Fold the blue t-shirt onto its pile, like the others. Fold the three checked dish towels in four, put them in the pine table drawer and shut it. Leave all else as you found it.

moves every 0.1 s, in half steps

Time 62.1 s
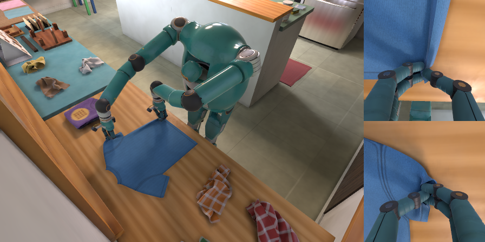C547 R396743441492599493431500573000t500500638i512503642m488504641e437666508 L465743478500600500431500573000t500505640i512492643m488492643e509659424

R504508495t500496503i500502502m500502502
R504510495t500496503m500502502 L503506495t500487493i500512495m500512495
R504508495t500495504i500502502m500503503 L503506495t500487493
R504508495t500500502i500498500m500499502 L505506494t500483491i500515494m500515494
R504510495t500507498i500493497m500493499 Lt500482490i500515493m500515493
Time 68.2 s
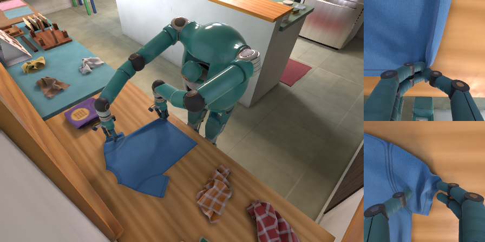C547 R398740441496600496431500573045t500468646i512530647m488530647e438664505 L468740475499600500431499573000t500505642i512494644m488493645e511656420

R499512502
hold
hold
hold
hold
R500504500
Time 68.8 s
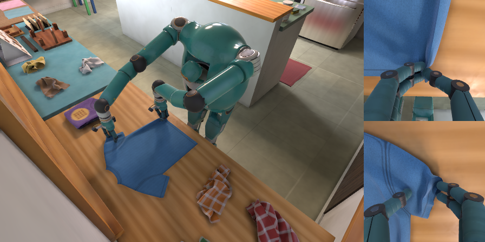C547 R398742441496600496431500572045t500468646i512530647m488530647e440665504 L468740475499600500431499573000t500505642i512494644m488493645e511656420

R500506500
R500506500
R500506500
Ri500501500
R501506498t500504499i500498499m500497499
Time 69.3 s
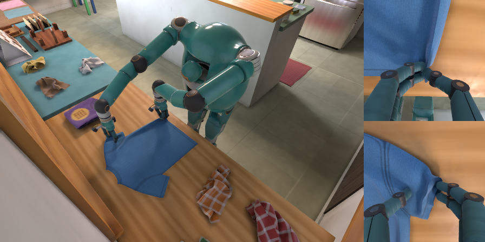C547 R398742441496600497431500573045t500468646i512530646m488530647e441665503 L468740475499600500431499573000t500505642i512494644m488493645e511656420

Rt500509498i500494499m500493499
Rt500514496i500490498m500489497
Rt500513497i500490499m500489498
Rt500513497i500489498m500489498
Rt500506500i500494500m500495500
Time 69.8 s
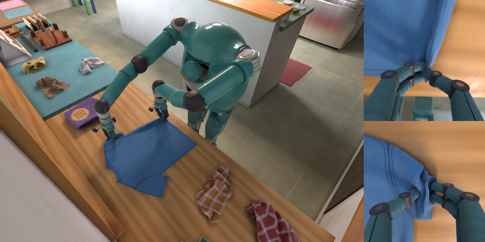C547 R398743441496600497431500573018t500484642i512519644m488518644e441665502 L468740475499600500431499573000t500505642i512494644m488493645e511656420

R500504500t500501501
R500504500i500499501m500500501
Rt500498501i500501501
R500506500t500497502i500501502m500501502
Rt500497502i500502502
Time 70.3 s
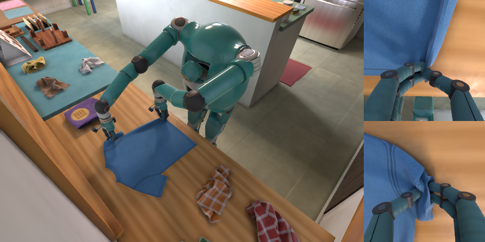C547 R398743441496600496431500573013t500485643i512515644m488515645e442665502 L468740475499600500431499573000t500505642i512494644m488493645e511656420

hold
Rt500497501i500503501m500503501
R503506499t500494501i500505501m500505501
Rt500492501i500508501m500508501
Rt500492501i500508501m500508501
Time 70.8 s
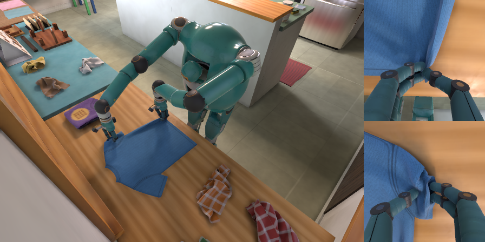C547 R398742441496600496431500572022t500479644i512519645m488518646e442665502 L468740475499600500431499573000t500505642i512494644m488493645e511656420

R499506502t500493501i500508501m500508501
R499504502t500494501i500507501m500508501
Rt500498501i500503501m500503501
R499506502t500506499i500496500m500495500
Rt500516495i500489498m500487497
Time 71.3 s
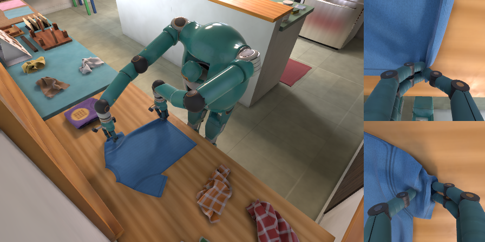C547 R398742441496600496431500573026t500478645i512521645m488521646e442665502 L468740475499600500431499573000t500505642i512494644m488493645e511656420

Rt500524490i500482495m500481494
Rt500523490i500481494m500481493
Rt500512496i500489497m500489497
Rt500502501i500497500m500496500
R500504500t500499502i500500501m500498501
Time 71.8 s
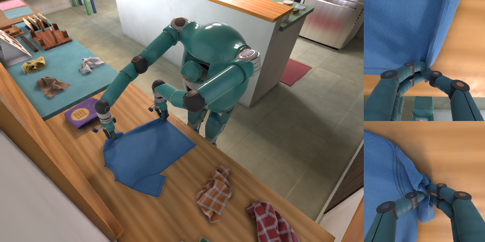C547 R398743441496600496431500572000t500494640i512509643m488509644e442666502 L468739475499600500431499573000t500505642i512494644m488493645e511656420

Rt500497502i500501501m500500501
Rt500496503i500502502m500501501
R500508500t500496503i500503502m500502502
Rt500496503
R502508501t500496502i500504502m500503502
